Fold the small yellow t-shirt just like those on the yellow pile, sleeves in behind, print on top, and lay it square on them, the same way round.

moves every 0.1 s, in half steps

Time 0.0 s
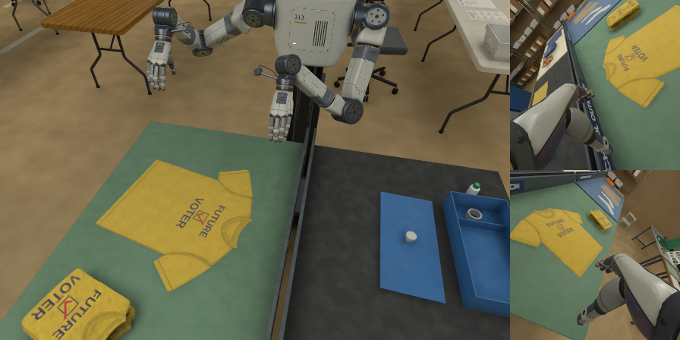C545 R413667536500600500479500402096t515488623i521606624m504606625r487607622l472604602e435670620 L517688489500600500521500598096t515512623i521394624m504394625r487393622l472396602e588691520

hold
R502500496 L502500498 B500500499
R504500488500498500500 L508500496500498500500e500506510 B500500495
R508500478500496500500 L516500494500496500500e496514524 B500500490
R512500472500494500500 L522500494500494500500e495520536 B500500486
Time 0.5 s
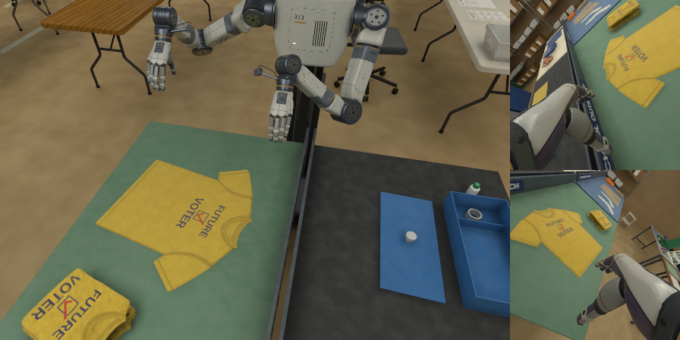C545 R413667536500600500478500402096t515488623i521606624m504606625r487607622l472604602e434669621 L517688489500600500522500598096t515512623i521394624m504394625r487393622l472396602e586692522

R515500466500492500500 L526500492500492500500e495520538 B500500483
R517500462500492500500 L528500490500492500500e497518534 B500500481
R517500460500492500500 L530500490500492500500e498514530 B500500481
R515500462500492500500 L528500490500492500500e500512526 B500500483
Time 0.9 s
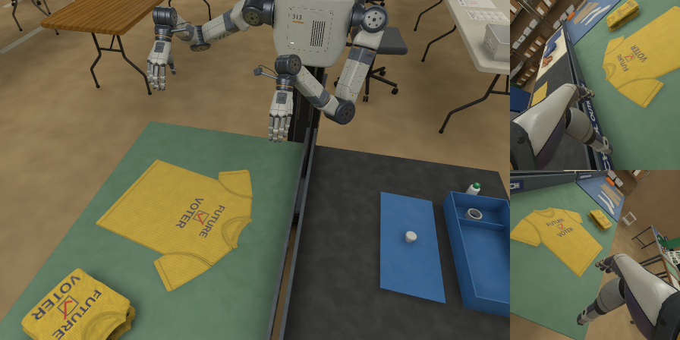C545 R413667536500600500478500402096t515488623i521606624m504606625r487607622l472604602e432665625 L517688489500600500522500598096t515512623i521394624m504394625r487393622l472396602e582696527

R513500466500494500500 L524500490500492500500e500510520 B500500485
R510500474498496500500 L518500494e500506514 B500500488
R506500486 L512500496e502504508 B500500493
R502500494500498500500
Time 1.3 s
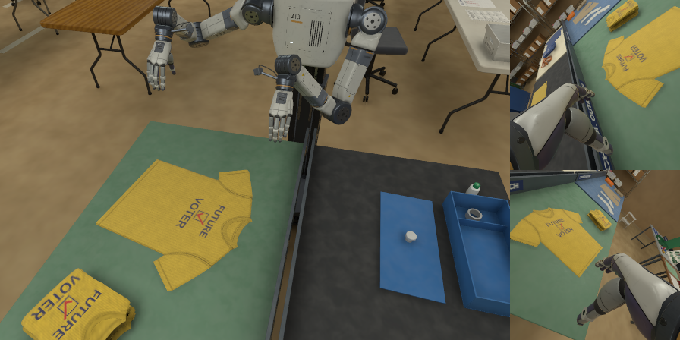C545 R413667536500600500478500402096t515488623i521606624m504606625r487607622l472604602e431662628 L517688489500600501522500598096t515512623i521394624m504394625r487393622l472396602e580697530

hold
hold
hold
hold
R500502500 L500502500
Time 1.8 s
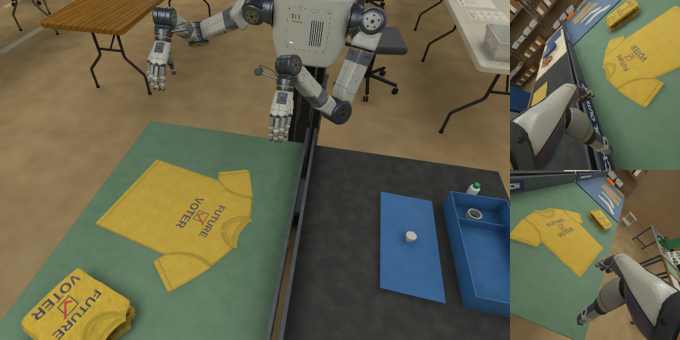C545 R413667536500600500479500402096t515488623i521606624m504606625r487607622l472604602e430662627 L517688489500600500522500598096t515512623i521394624m504394625r487393622l472396602e580697530

R500512500e500512500 L500512500e500512500
R500528500e500528500 L500528500e500528500
R500544500e502542500 L500544500e502542502
R500554500e504548502 L500554500e506546504
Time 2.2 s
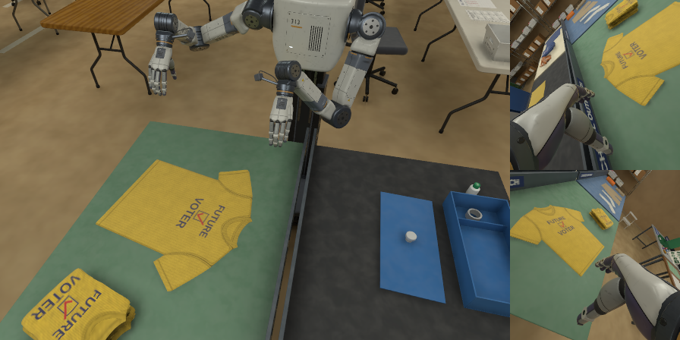C545 R413673536500600500479500402096t515488623i521606624m504606625r487607622l472604602e430667627 L517695489500600500522500598096t515512623i521394624m504394625r487393622l472396602e580702530

R500552500e504548502 L500552500e504546504
R500544500e500544500 L500544500e500544502
R500540500e498542500 L500540500e498542500
R500542500e498542500 L500542500e500544498
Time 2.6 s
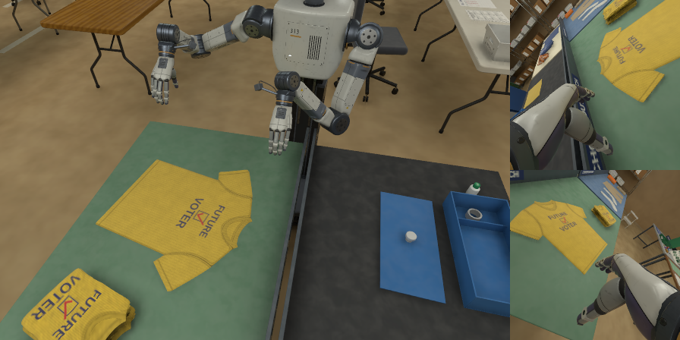C545 R413682536500600500479500402096t515488623i521606624m504606625r487607622l472604602e431677628 L517704489500600500522500598096t515512623i521394624m504394625r487393622l472396602e581712530

R500536500e496540498 L500534500e494542496
R500520500e494526496 L500520500e492528494
hold
hold
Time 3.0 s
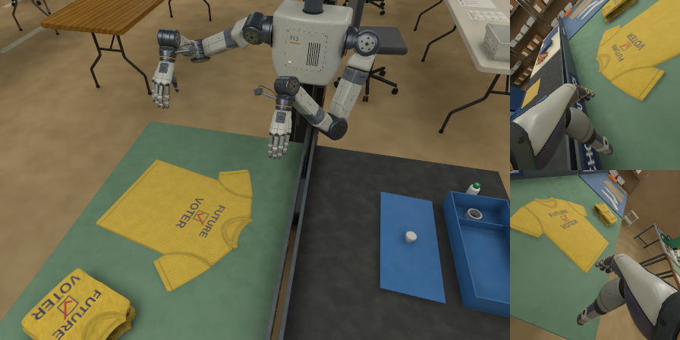C545 R413686536500600500479500402096t515488623i521606624m504606625r487607622l472604602e430682627 L517708489500600500522500598096t515512623i521394624m504394625r487393622l472396602e580718529

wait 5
R500500500
hold
hold
hold
